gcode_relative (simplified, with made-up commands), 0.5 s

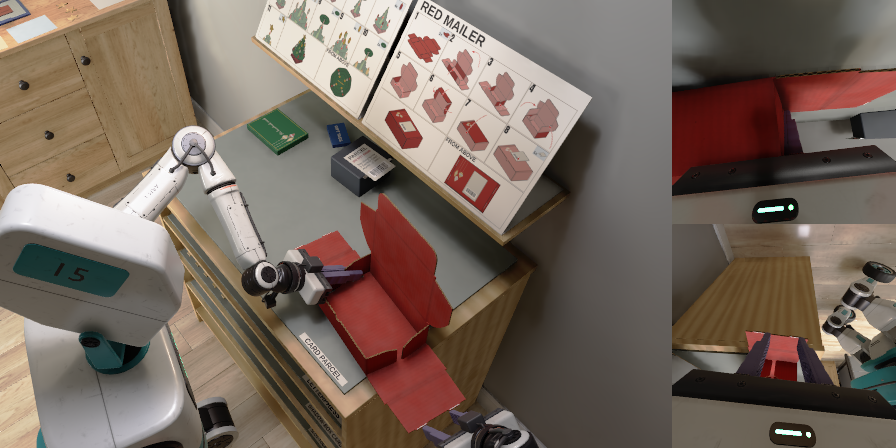R 545 -277 74, -3 56 -83, -100 -6 0, 50. L 567 126 33, 86 2 -51, -6 100 -7, 2. Base. Camera 188 -565 1190, 27 57 -78, 90 -44 -1

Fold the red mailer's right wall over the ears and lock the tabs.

T1 G91 G1 X-0.6 Y16.0 Z-39.0 A4.8 B0.2 C0.1 S50.0
T2 G91 G1 X-0.5 Y0.7 Z-0.3 A-1.8 B0.0 C0.1 S0.0
